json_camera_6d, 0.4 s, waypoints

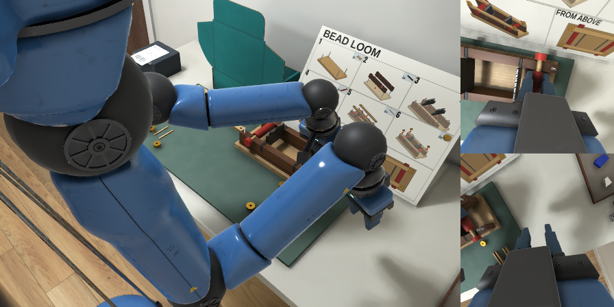R 259 117 742, 30 57 77, 47 61 -64, 32. L 229 2 931, 26 49 83, 72 48 -50, 20. Base. Camera 734, -1 -72 -69
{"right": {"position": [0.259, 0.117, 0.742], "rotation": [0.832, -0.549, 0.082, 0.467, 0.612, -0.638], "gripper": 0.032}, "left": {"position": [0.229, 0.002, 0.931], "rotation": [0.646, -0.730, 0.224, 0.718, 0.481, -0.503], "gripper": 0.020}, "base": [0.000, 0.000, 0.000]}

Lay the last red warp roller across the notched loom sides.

{"right": {"position": [0.259, 0.117, 0.742], "rotation": [0.832, -0.549, 0.082, 0.467, 0.612, -0.638], "gripper": 0.032}, "left": {"position": [0.229, 0.011, 0.939], "rotation": [0.646, -0.730, 0.224, 0.718, 0.481, -0.503], "gripper": 0.000}, "base": [0.000, 0.000, 0.000]}
